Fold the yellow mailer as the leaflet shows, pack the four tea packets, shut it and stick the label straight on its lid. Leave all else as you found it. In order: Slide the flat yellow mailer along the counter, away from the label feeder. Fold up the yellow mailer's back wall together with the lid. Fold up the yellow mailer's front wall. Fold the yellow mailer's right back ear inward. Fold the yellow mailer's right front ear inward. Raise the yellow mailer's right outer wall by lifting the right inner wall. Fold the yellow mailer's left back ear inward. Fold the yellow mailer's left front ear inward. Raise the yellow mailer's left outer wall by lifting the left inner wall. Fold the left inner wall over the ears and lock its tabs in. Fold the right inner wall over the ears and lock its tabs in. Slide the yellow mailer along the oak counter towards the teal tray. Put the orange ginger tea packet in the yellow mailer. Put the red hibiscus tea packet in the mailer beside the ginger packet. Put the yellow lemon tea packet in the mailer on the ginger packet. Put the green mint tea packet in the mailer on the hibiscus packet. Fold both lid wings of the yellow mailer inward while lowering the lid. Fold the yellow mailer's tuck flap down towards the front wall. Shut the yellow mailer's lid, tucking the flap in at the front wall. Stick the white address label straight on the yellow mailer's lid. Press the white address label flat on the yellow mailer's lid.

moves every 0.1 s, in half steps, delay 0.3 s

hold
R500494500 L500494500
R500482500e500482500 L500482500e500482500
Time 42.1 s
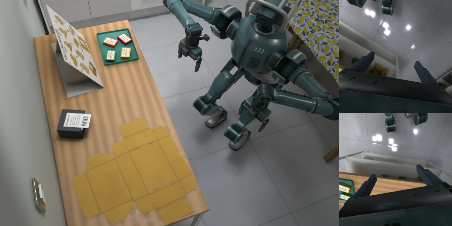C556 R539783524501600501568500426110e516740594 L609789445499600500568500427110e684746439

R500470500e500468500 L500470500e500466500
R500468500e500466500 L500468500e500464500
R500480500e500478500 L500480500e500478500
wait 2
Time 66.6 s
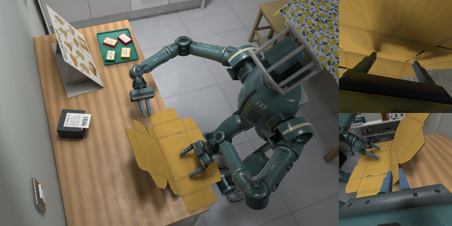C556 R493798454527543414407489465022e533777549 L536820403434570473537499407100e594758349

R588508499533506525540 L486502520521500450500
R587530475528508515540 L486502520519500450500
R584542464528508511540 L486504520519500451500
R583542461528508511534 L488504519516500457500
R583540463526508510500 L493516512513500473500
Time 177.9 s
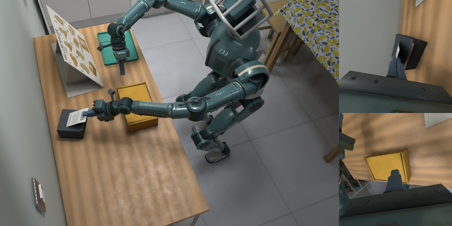C556 R459785502512591459470542586000e496732586 L419792448411545503545589499000e543760440

L583500551500486500500
L584504555499486502500
L584502555499486502500
L584504555499486502500
L584504555499484502500
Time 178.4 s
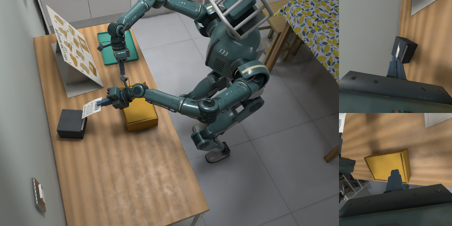C556 R459784502512591459470542585000e496732586 L437783457412548494548588503000e554748429

L585504553499484502500e502490501
L584504555499486502500
L582506555499486502500
L581504552499486502500
L568504545500488500500
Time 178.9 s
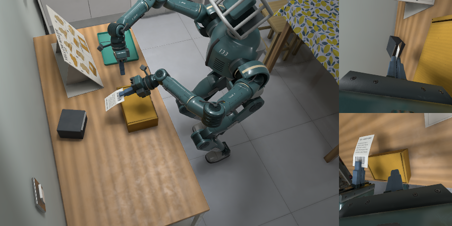C556 R459785502512591459470542586000e496732586 L460783472413545481544589509000e558747426

L551504534500490500500
L527502519
hold
hold
L500502500
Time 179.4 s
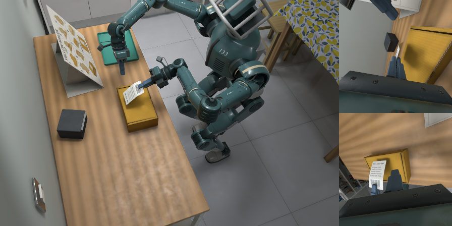C556 R459784502512591459470542586000e496732586 L480783484414543472541590514000e553746430

hold
L494516500
L483532500e492510505
R504508489502500501500 L487538501499502502500
R511516472506500502500 L501536503
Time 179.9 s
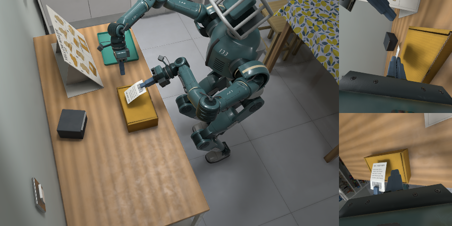C556 R459784502512591459470542586000e496732586 L481784485415543471541590515000e553746431

R516528453509500504500e505498442 L512534502499500504500
R520536437513500505500 L513532505498500506500
R522540429515500506500 L513532505499500504500
R524544430515500506500 L513530505499500504500
R519546443511500504500 L513526505499500504500
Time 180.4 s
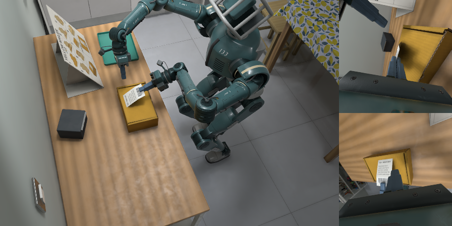C556 R460787498511592462470540587000e497733579 L479792485414542471540591514000e551750432

R512548462507500503500 L509522504499500504500
R505546481 L506514502
R500540494 L502506501
R498532499
R500524500
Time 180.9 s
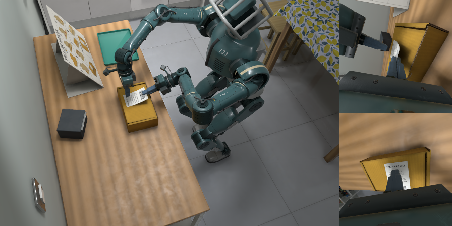C556 R466800480507596474468527591000e501739559 L483800487412537471535593512000e549756433

R500516500
L500500500
hold
hold
L500500500500500500512
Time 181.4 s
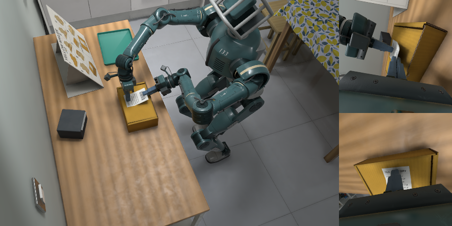C556 R467806479507596474468527591000e500742558 L483801487412537471535593512000e549756433

hold
hold
hold
hold
hold
R500516500503500499500 L504498500
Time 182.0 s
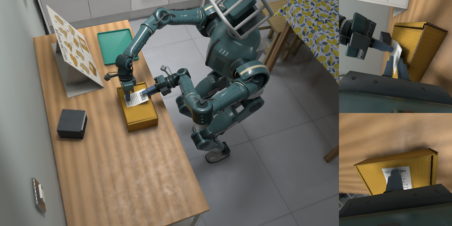C556 R467806479507596474468527591000e500742558 L483801487412537470535593512012e549756433

L518494504e499488502
L530488505501500496500e501470503
L536482501503500493500e509456499
R500510500 L535474481505498487500
R500498500 L530464456507498477500
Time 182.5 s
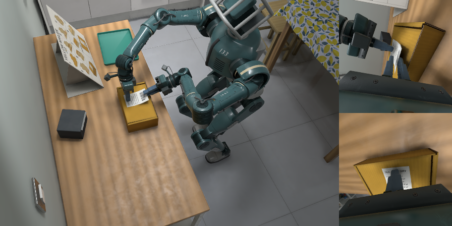C556 R467806479507597475468526591000e500742557 L485800487412537471535593512012e549755434

R502488501 L527456435509500469540
R504480501 L521456427511500470540
R517484506 L516458423511500470540
R544500514 L508464416511500470537
R553512518 L503470413511500470500
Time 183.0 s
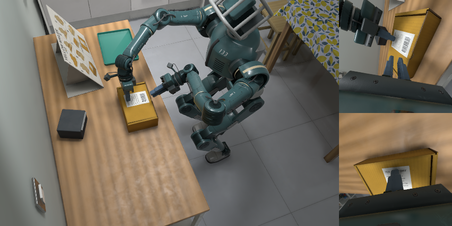C556 R467805479507597475468526591000e501742557 L494792479420553473550585517014e561744424

R534518513e499478521 L503470413509500469500
R509520504 L502474422508500473500
R500518500 L501480441507500481500
R500516500 L501488462505500487500
L499496480
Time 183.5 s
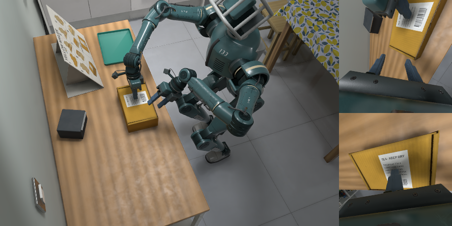C556 R475805482507597475468526591000e500735564 L497782458436574479569568524055e583741412

R500512500
R500500500
R502490501
R504482501
R518484504
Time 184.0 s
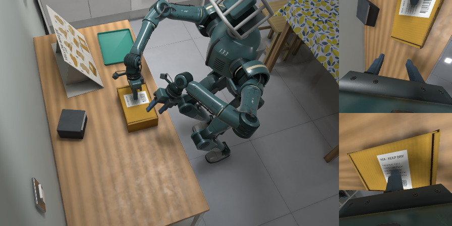C556 R475807483507597475468526591000e500735564 L497778446446582483578557527060e587741411

R546498515
R555512519
R532518512
R509520504
R500518500
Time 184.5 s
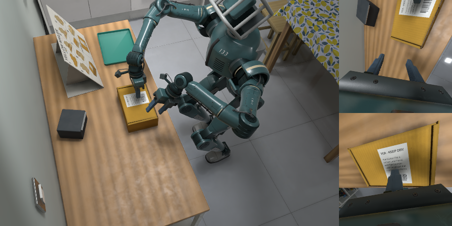C556 R481804484507597475468526591000e501731566 L497778446446582483578557527060e587741411

R498518499500500500500
hold
R500510500
R500490500
R499470504500500500540
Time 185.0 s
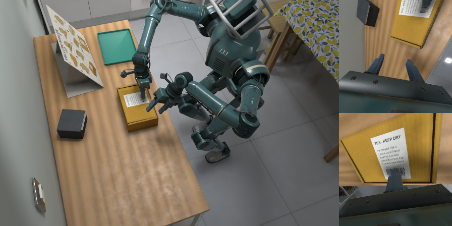C556 R485807486507597475468526591000e501730568 L497778447446582482578557527060e587741411

R494448515498500499540
R489444534500500500540
R482448559500500500540
R475452576500500500540
R472452586500500500535e506476575
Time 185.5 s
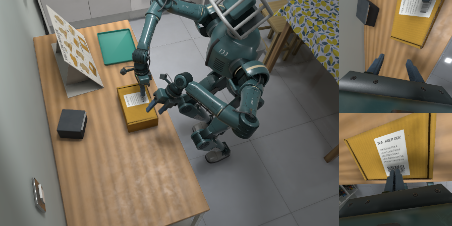C556 R484801487507596475468526591007e501727571 L497778446446582483578557527060e587741411

R472454586e510478574
R475454584
R476458574
R480468559
R488480538
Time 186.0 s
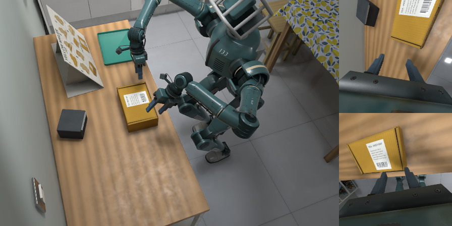C556 R478787507506596474468526591052e503720590 L497778446446582483578557527060e587741411

R496490518
hold
hold
hold
hold
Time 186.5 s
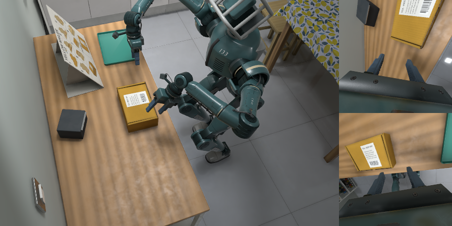C556 R473779521507596474468526591060e504719602 L497778447446582483578557527060e587741411

hold
hold
hold
hold
hold
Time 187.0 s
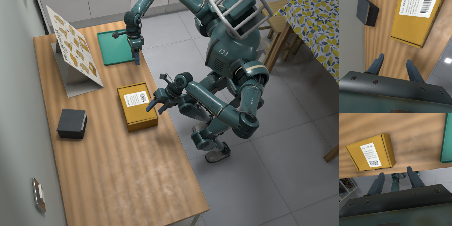C556 R473779521507597475468526591060e504719602 L497778446446582482578557527060e587741411

hold
hold
hold
hold
hold
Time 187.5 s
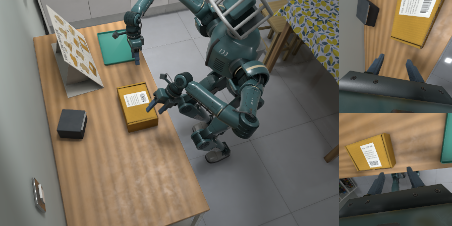C556 R473779521507597475468526591060e504719602 L497778446446582482578557527060e587741411

done
